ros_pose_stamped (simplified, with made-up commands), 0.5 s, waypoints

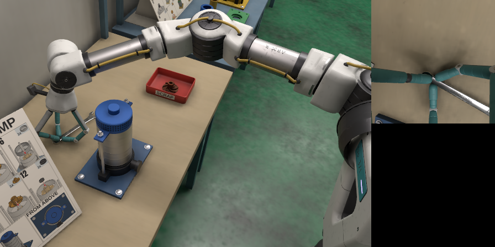R 789 -121 763, 8 19 -98, -36 -91 -21, 9, tips 0 -9 164, 11 5 167, -10 6 166. Base. Camera 328 430 1573, 12 -69 -71, -95 -29 12
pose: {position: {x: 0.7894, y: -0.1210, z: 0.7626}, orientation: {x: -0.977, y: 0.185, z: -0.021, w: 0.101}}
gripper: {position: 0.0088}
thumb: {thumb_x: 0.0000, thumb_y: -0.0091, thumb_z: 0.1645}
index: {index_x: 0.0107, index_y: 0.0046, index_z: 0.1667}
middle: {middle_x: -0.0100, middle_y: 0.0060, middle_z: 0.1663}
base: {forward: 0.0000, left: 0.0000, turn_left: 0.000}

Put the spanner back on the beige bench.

pose: {position: {x: 0.7902, y: -0.1197, z: 0.7631}, orientation: {x: -0.973, y: 0.185, z: -0.026, w: 0.135}}
gripper: {position: 0.0106}
thumb: {thumb_x: 0.0000, thumb_y: -0.0101, thumb_z: 0.1645}
index: {index_x: 0.0117, index_y: 0.0046, index_z: 0.1667}
middle: {middle_x: -0.0110, middle_y: 0.0060, middle_z: 0.1664}
base: {forward: 0.0001, left: -0.0001, turn_left: 0.000}
